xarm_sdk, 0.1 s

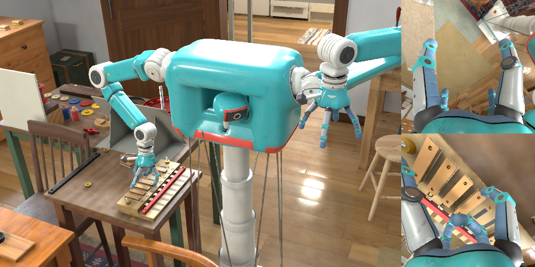R 76 -373 59, 18 0 -98, -98 1 -18, 71, tips 0 -102 103, 39 0 125, 0 -17 79, -38 0 125. L 269 379 559, 0 0 -100, 1 -100 0, 126, tips 0 73 123, 73 0 123, 0 -73 123, -73 0 123. Base. Camera 1318 573 1162, -76 -41 -50, -45 89 -6
right.set_servo_cartesian([75.8, -372.9, 58.6, -169.9, -0.2, -90.5])
right.set_gripper_position(479)
right.move_thumb(0.0, -101.5, 103.0)
right.move_index(38.6, 0.0, 125.4)
right.move_middle(0.0, -17.1, 79.0)
right.move_ring(-38.0, 0.0, 125.0)
left.set_servo_cartesian([269.1, 379.1, 559.0, -179.7, -0.2, 0.4])
left.set_gripper_position(850)
left.move_thumb(0.0, 72.7, 123.1)
left.move_index(72.8, 0.0, 123.1)
left.move_middle(0.0, -72.8, 123.1)
left.move_ring(-72.8, 0.0, 123.1)
base.move(0.0, 0.0, 0.0)

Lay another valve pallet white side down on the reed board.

right.set_servo_cartesian([75.6, -372.8, 58.8, -169.9, -0.2, -90.5])
right.move_thumb(0.0, -101.2, 102.4)
right.move_index(46.1, 0.0, 125.4)
right.move_middle(0.0, -17.1, 78.9)
right.move_ring(-45.5, 0.0, 125.0)
left.set_servo_cartesian([269.2, 379.1, 559.0, -179.7, -0.3, 0.4])
base.move(0.2, 0.0, 0.0)
